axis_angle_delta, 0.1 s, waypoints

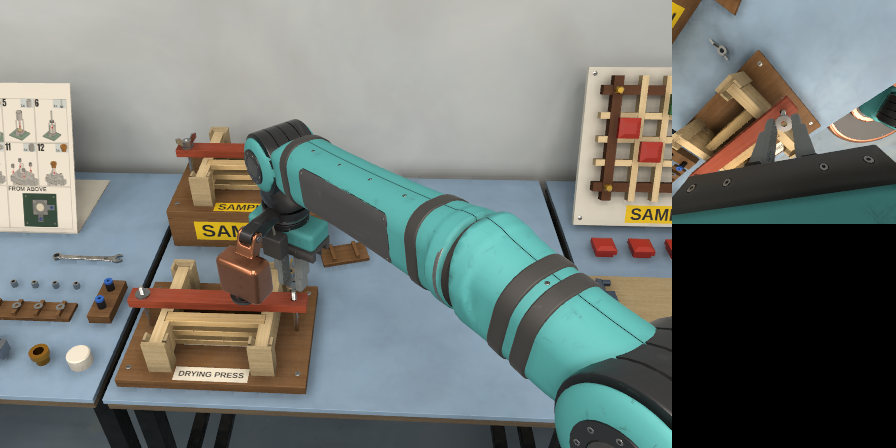R 498 241 138, 0 0 -100, -58 -82 0, 22. Camera -200 213 802, 78 -5 -63, -8 -100 -2

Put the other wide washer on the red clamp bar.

position: 0.0 0.0 -1.6; gripper: 1.4
